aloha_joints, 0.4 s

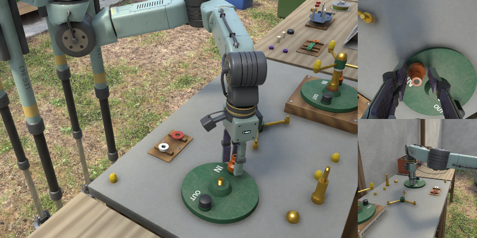R joints -49 101 92 94 -101 -88 -97, 766 14 50, 0 1 -100, 79 -61 0, 38. Torso joints 618. Base. Camera 1061 -535 612, -53 62 -58, 76 65 0
[-0.848, 1.764, 1.602, 1.638, -1.756, -1.530, -1.700, 0.32, 0.618, 0.000, 0.000, 0.000]

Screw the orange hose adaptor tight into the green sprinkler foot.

[-0.852, 1.762, 1.600, 1.641, -1.755, -1.527, -1.701, 0.00, 0.618, 0.000, 0.000, 0.000]
